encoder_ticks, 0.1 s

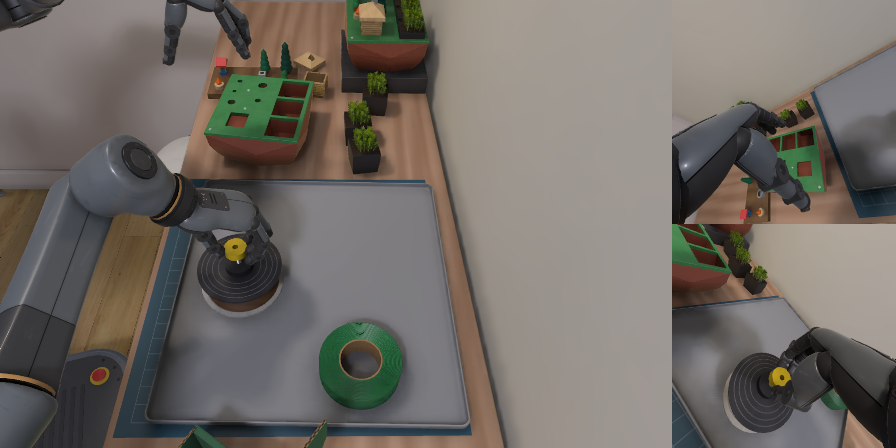R joints 61 60 -63 126 45 -79 75, 553 -80 100, 0 0 -100, 100 9 0, 26, tips 17 25 123, 25 68 125, 6 67 124, -14 62 121. L joints 53 64 -27 122 61 -97 55, 571 197 251, 0 0 -100, -100 0 0, 96, tips 17 13 122, 29 -106 123, 6 -107 125, -18 -107 121. Torso joints 553. Camera 565 -545 670, 19 62 -76, 96 -28 2
2738,2733,1331,3484,2555,1148,2905,26,17,25,123,25,68,125,6,67,124,-14,62,121,2655,2777,1740,3437,2742,949,2676,96,17,13,122,29,-106,123,6,-107,125,-18,-107,121,553

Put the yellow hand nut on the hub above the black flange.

2731,2733,1326,3486,2539,1153,2910,11,19,43,119,24,56,121,6,61,122,-14,62,121,2655,2777,1740,3437,2742,949,2676,96,17,13,122,29,-106,123,6,-107,125,-18,-107,121,553
